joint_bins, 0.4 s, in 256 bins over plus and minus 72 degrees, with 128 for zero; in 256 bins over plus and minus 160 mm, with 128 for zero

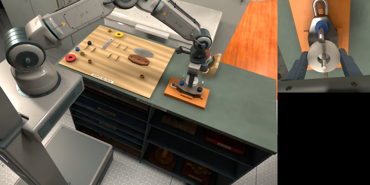R joints 40 63 -31 66 29 53 20, 427 -562 905, -1 -10 -99, 100 -3 -1, 55. Torso joints 587. Base. Camera -315 -535 1585, 62 20 -76, 38 -92 7

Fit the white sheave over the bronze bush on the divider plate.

127 129 128 132 129 119 128 105 128 128 128 128
